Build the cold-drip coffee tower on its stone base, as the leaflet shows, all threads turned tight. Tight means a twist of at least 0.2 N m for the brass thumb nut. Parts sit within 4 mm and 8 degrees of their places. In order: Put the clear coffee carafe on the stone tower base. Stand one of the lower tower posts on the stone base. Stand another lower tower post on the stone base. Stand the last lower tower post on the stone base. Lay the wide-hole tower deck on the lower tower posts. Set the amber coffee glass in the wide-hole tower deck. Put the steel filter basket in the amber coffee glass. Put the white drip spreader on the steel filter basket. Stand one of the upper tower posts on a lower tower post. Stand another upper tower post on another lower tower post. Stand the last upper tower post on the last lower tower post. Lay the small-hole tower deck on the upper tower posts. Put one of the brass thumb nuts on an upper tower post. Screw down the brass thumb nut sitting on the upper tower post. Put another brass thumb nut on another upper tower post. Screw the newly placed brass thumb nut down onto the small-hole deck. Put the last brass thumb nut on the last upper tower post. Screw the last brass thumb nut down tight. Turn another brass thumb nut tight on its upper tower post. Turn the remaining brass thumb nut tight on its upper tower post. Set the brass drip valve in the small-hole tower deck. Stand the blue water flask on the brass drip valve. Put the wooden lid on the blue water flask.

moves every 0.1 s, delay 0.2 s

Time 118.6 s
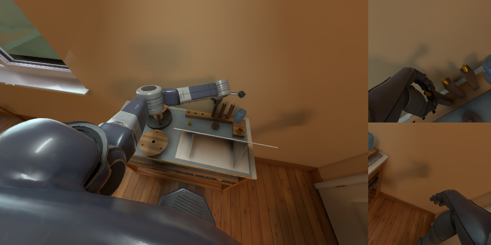C555 R669602261500600500539500592096t515488623i521606624m504606625r487607622l472604602e612598202 L551636385500600500482500402015t516469624i523438625m506439626r490460563l479461557e470579335 E523555

L496476500l500500498
L490467500r500500497l500500498
L479465500r500500497l500500498e480486506
L465468500e468487506
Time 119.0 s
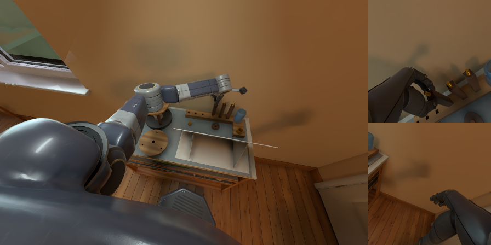C555 R669602261500600500539500592096t515488623i521606624m504606625r487607622l472604602e612598202 L549627385500600500482500402015t516469624i523438625m506439625r490460560l479460555e467575336 E523555

L456473500r500499498l500499498e460492503
L452477501e458494500
L452478501e458494497
L452478500t500484495r499499499l500499499e459496494
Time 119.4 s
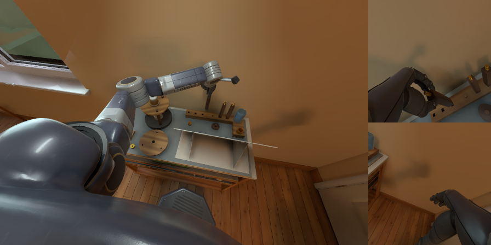C555 R669602261500600500539500592096t515488623i521606624m504606625r487607622l472604602e612598202 L532615386500600500482500402015t516469624i523438625m506439625r491459558l479460552e451571337 E523555

L453478500e461495492
L452479501e462493490
L452478501r500499499e464493488
L452478501e466494486
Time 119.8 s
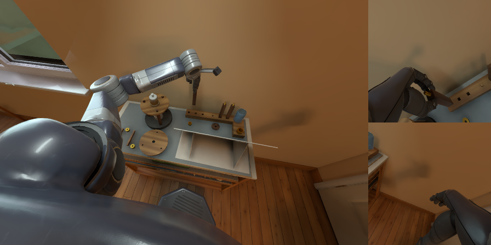C555 R669602261500600500539500592096t515488623i521606624m504606625r487607622l472604602e612598202 L508604386500600500482500402015t515469624i523438625m506439625r490458557l478459551e432569334 E523555

L452479500e467494484
L452479500e469493483
L453478501e471493482
L453478501e473493481
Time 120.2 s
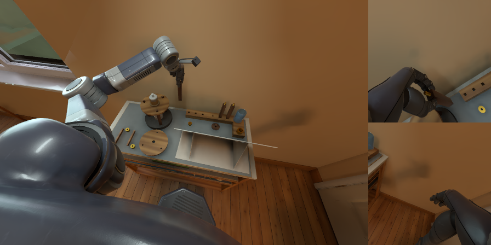C555 R669602261500600500539500592096t515488623i521606624m504606625r487607622l472604602e612598202 L490596386500600500482500402015t515469624i523438625m506439625r490458556l478459551e417566326 E523555

L452478500
L452479500
L452479501
L452478501e482494481
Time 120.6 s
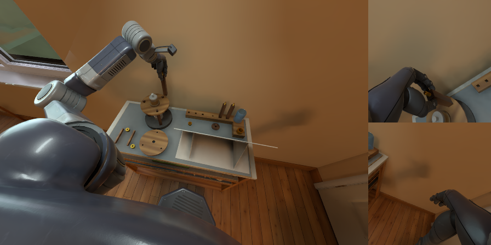C555 R669602261500600500539500592096t515488623i521606624m504606625r487607622l472604602e612598202 L467585387500600500482500402015t515469624i523438625m506439625r490458556l478459551e405564317 E523555

L452480500e483492481
L451485500e485494482
L457501500
L469523500500499500500
